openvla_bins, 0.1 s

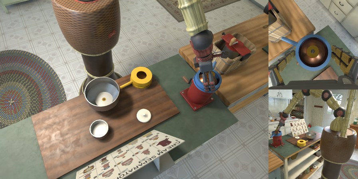R 372 -53 899, 41 51 76, -8 85 -53, 132. Base. Camera 907, 3 -53 -85

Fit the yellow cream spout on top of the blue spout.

128 127 126 128 128 128 255 128 128 128
